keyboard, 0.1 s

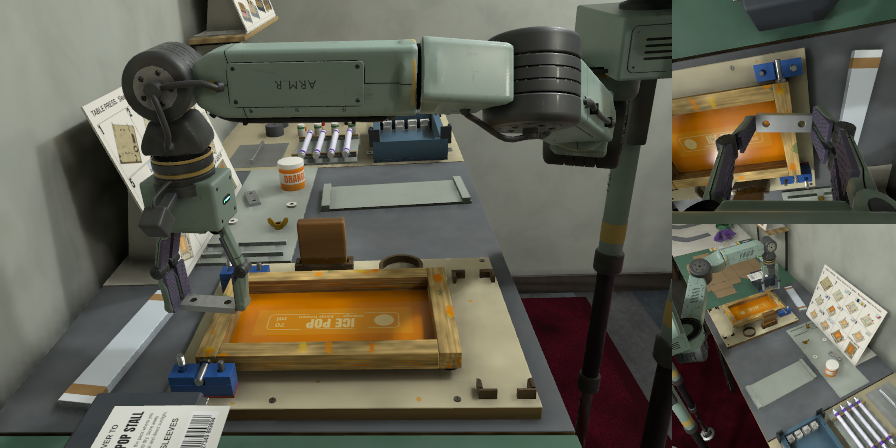R -173 344 573, 0 100 0, -97 0 23, 69. Base. Camera 454, -3 42 91, 100 7 0

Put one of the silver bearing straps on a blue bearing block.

> a1 f1 s15 q1 x9
